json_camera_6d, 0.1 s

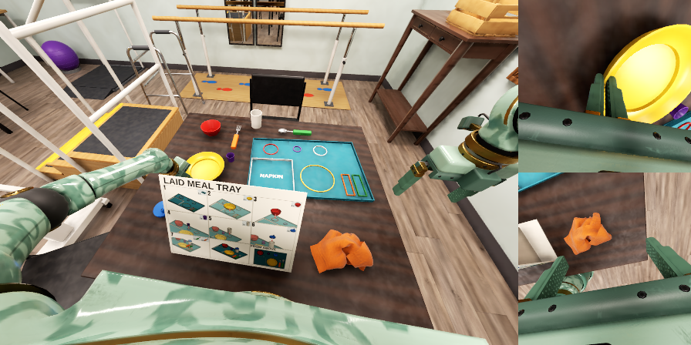R 382 46 394, 0 62 78, 99 12 -9, 110. L -315 30 777, 18 34 92, 49 -84 22, 5. Base. Head 8 52. Camera 660, 0 -61 -79
{"right": {"position": [0.382, 0.046, 0.394], "rotation": [0.151, -0.776, 0.613, 0.989, 0.119, -0.094], "gripper": 0.110}, "left": {"position": [-0.315, 0.030, 0.777], "rotation": [-0.851, -0.417, 0.320, 0.494, -0.842, 0.217], "gripper": 0.005}, "base": [0.000, 0.000, 0.000], "head": [0.145, 0.910]}

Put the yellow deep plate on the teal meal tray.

{"right": {"position": [0.382, 0.046, 0.394], "rotation": [0.151, -0.776, 0.613, 0.989, 0.118, -0.094], "gripper": 0.110}, "left": {"position": [-0.315, 0.022, 0.767], "rotation": [-0.851, -0.419, 0.318, 0.495, -0.841, 0.219], "gripper": 0.000}, "base": [0.000, 0.000, 0.000], "head": [0.145, 0.910]}
